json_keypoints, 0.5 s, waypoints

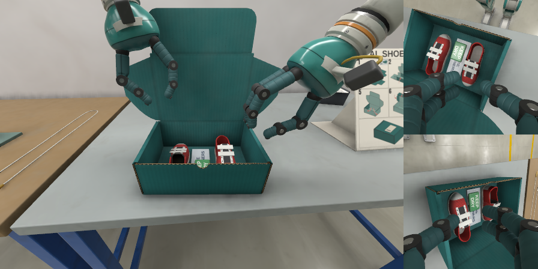R 439 -109 933, 0 57 -82, 0 82 57, 29, tips 0 -24 145, 12 23 146, -12 22 147. L 503 92 970, -16 -27 -95, -30 93 -22, 27, tips 0 21 145, 12 -22 146, -12 -22 146. Base. Head 0 32. Camera 198 0 1061, 85 0 -52, 0 -100 0
{"right": {"points": [439.1, -178.4, 1031.6, 439.5, -129.5, 919.3, 439.4, -89.4, 947.5], "thumb": [0.0, -23.5, 145.4], "index": [11.5, 23.0, 146.3], "middle": [-11.5, 22.3, 147.1]}, "left": {"points": [522.9, 125.3, 1083.9, 496.2, 114.1, 965.1, 510.0, 70.8, 975.2], "thumb": [0.0, 21.3, 144.6], "index": [11.5, -22.3, 145.7], "middle": [-11.5, -22.2, 146.2]}, "base": [0.0, 0.0, 0.000], "head": [0.000, 0.551]}

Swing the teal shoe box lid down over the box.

{"right": {"points": [439.1, -178.4, 1031.5, 439.5, -129.8, 919.1, 439.4, -89.2, 947.5], "thumb": [0.0, -23.8, 145.5], "index": [11.5, 23.6, 146.5], "middle": [-11.5, 22.1, 147.1]}, "left": {"points": [530.0, 214.7, 1102.2, 491.9, 148.4, 1006.6, 523.1, 117.7, 1027.8], "thumb": [0.0, 23.3, 145.6], "index": [11.5, -21.8, 146.3], "middle": [-11.5, -22.8, 146.7]}, "base": [0.0, -0.1, 0.000]}
